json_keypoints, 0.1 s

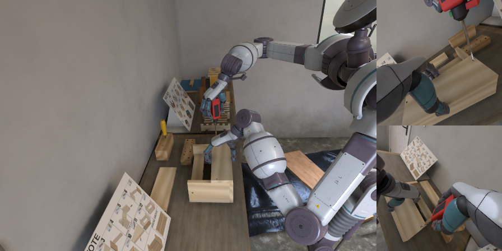R 578 -143 1144, 0 0 -100, 85 52 0, 35, tips 21 29 153, 30 84 155, 6 85 154. L 550 -4 973, 1 2 -100, -100 0 -1, 88, tips 22 -4 153, 30 -112 155, 6 -113 154. Base. Camera 536 945 1704, 14 -86 -49, -99 -11 -9
{"right": {"points": [578.3, -142.8, 1264.0, 554.6, -157.8, 1144.1, 601.7, -128.8, 1143.9], "thumb": [21.3, 28.8, 153.1], "index": [30.4, 84.2, 154.7], "middle": [6.0, 84.8, 154.5]}, "left": {"points": [548.4, -5.9, 1093.3, 495.8, -3.8, 972.6, 604.1, -3.6, 974.0], "thumb": [21.6, -3.7, 153.3], "index": [29.6, -112.1, 154.6], "middle": [5.7, -112.7, 154.2]}, "base": [0.0, 0.0, 0.000]}

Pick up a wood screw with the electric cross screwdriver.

{"right": {"points": [578.3, -142.8, 1263.0, 561.0, -153.9, 1143.1, 595.3, -132.7, 1143.0], "thumb": [24.7, 68.8, 139.1], "index": [29.5, 56.8, 145.5], "middle": [5.9, 70.0, 149.0]}, "left": {"points": [548.3, -5.8, 1091.3, 503.1, -3.7, 970.7, 596.8, -3.3, 972.0], "thumb": [25.2, -47.7, 148.3], "index": [28.9, -83.2, 152.8], "middle": [6.0, -97.2, 153.1]}}
